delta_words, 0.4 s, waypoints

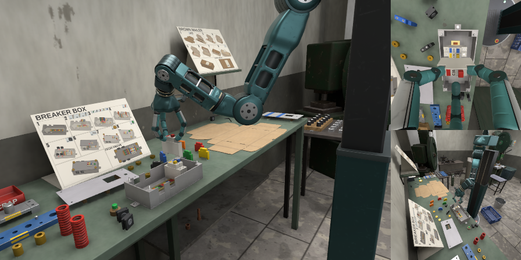R -108 255 851, -1 100 1, 36 1 -93, 38, tips 0 -32 152, 28 16 152, -16 9 148. Base. Camera 433, -1 27 96, 100 6 0

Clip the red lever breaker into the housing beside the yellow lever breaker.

R left 14 down 12 near 13 tipaway 0 close 15t500510497i489494496m500500500 B500500500
